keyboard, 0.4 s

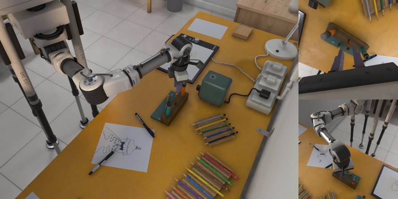R 136 811 791, 3 100 1, 20 0 -98, 25. Base. Camera 1825, 1 75 66, 100 -1 0

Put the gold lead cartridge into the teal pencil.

> d2 f5 w2 q1 j1
